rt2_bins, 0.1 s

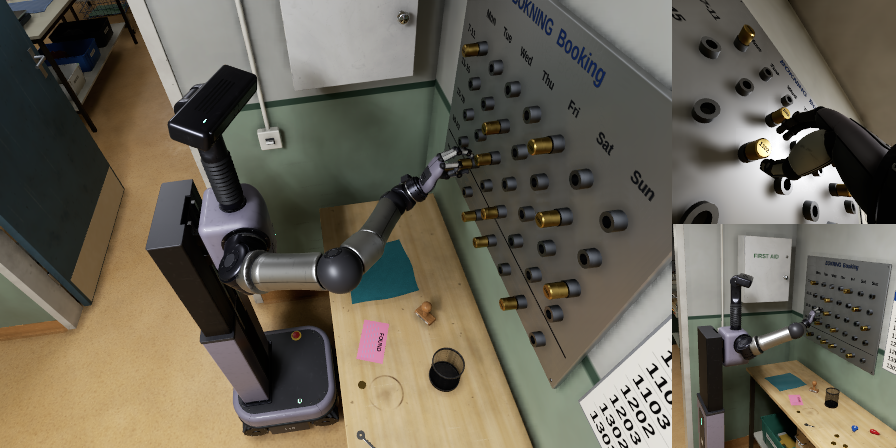R 624 -39 1340, 100 -1 0, 0 0 100, 40, tips 13 13 105, 20 65 105, 5 66 105, -8 34 56. Base. Camera 279 -757 1994, 2 66 -75, 99 -12 -7

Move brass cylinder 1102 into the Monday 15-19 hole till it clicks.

0 136 128 128 128 128 128 127 128 128 128 128 128 128 128 128 128 128 128 128 128 128 128
